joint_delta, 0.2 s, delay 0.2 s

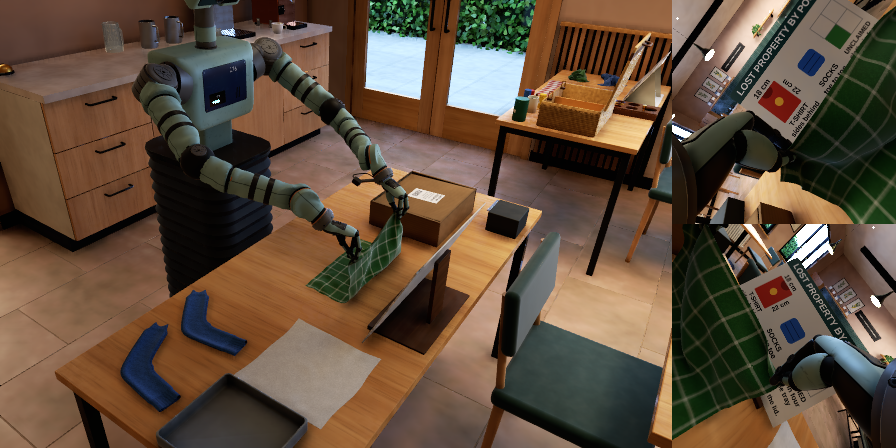R joints 59 33 -61 54 59 -32 22, 673 -169 168, 24 0 -97, 88 42 22, 0, tips 11 45 102, 17 33 102, 2 46 109. L joints 56 22 -51 55 32 -47 56, 671 110 167, 24 0 -97, -95 18 -24, 0, tips 13 -37 104, 18 -42 105, 4 -35 104. Torso joints 343. Base. Camera 1306 -1206 968, -48 72 -50, 83 56 2

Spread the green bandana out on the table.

R282479646670046532698500t507528482i497484489m503480488 L307516540671160530669500t505468480i496524486m502510494 T501 B500500500
